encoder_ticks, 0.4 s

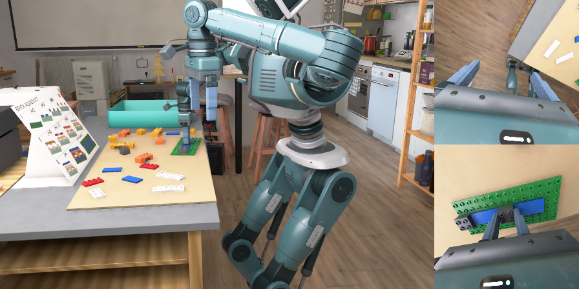R joints 69 98 -96 131 -107 67 -119, 264 -391 40, 1 0 -100, -42 -91 0, 30. L joints 113 60 -90 110 -72 104 -128, 401 273 303, 1 -1 -100, 0 -100 1, 110. Torso joints 386. Base. Camera 671 1127 487, -32 -90 -29, -94 34 -2
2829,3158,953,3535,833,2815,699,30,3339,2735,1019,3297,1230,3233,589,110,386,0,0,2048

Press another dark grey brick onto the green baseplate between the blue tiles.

2820,3147,943,3525,823,2801,703,0,3339,2733,1019,3295,1230,3233,589,110,386,0,0,2048
